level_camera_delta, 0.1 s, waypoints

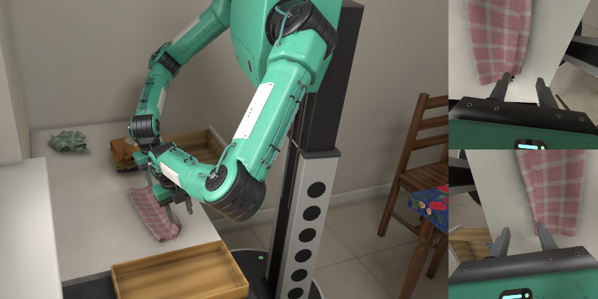R -165 798 1205, 19 98 10, -86 21 -46, 50. L -78 798 1024, 20 98 9, 86 -22 46, 50. Base. Camera 1633, 3 49 87, 100 -7 0

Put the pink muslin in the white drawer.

R471493506492500514495 L491492479493500514495 B500500500
